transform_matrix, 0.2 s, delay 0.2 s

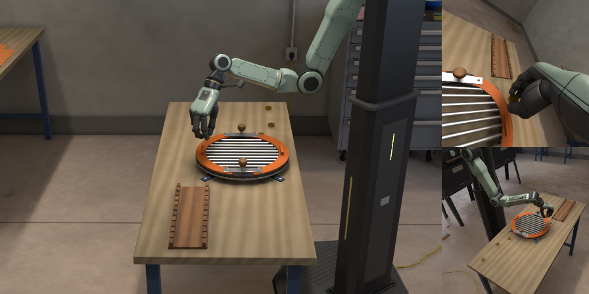R 230 536 148, 0 0 -100, -39 92 0, 20, tips 20 35 149, 31 73 150, 8 75 149, -13 52 67. Base. Camera -1507 1653 1140, 74 -50 -45, -56 -83 0
matrix: -0.921 -0.390 0.004 0.230 -0.390 0.921 0.001 0.536 -0.004 -0.001 -1.000 0.148; gripper: 0.020; thumb: 0.020 0.035 0.149; index: 0.031 0.073 0.150; middle: 0.008 0.075 0.149; ring: -0.013 0.052 0.067
base: 0.000 0.000 0.000

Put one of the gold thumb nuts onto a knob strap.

matrix: -0.837 -0.547 -0.004 0.140 -0.547 0.837 0.000 0.529 0.003 0.002 -1.000 0.135; gripper: 0.005; thumb: 0.020 0.044 0.146; index: 0.030 0.069 0.149; middle: 0.008 0.071 0.148
